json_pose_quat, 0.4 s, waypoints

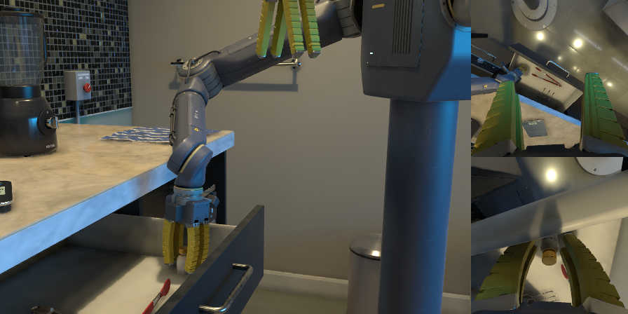R 553 -95 19, 9 5 -99, -47 88 0, 44. L 425 137 473, 0 0 -100, 0 100 0, 110. Camera 821 929 474, -35 -92 -19, -93 36 0
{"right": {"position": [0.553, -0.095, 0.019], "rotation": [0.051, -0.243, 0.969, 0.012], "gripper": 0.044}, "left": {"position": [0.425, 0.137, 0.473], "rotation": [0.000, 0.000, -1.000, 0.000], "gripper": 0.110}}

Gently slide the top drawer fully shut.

{"right": {"position": [0.553, -0.095, 0.044], "rotation": [0.054, -0.240, 0.969, 0.012], "gripper": 0.060}}
